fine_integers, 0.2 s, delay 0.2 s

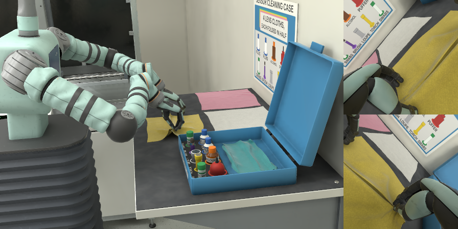R 483 -9 34, 3 0 -100, 100 -3 3, 0, tips 13 40 102, 18 45 104, 5 46 104. L 497 173 16, -1 0 -100, -100 2 1, 52, tips 12 -7 105, 17 -72 105, 3 -72 105. Base. Camera 371 -1396 591, 7 94 -34, 99 -10 -7
48320,-904,3353,22362,21809,273,0,1255,3981,10162,1778,4528,10417,507,4583,10395,49668,17331,1625,21910,-22379,-175,5239,1246,-698,10455,1744,-7211,10514,323,-7184,10498,0,0,0

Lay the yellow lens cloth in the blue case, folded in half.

48323,-926,3337,22361,21803,277,0,1682,6455,8629,1638,2699,9437,408,3620,9908,49653,17363,1199,21908,-22369,-161,5324,1255,-662,10448,1738,-7248,10512,327,-7224,10489,0,2,0
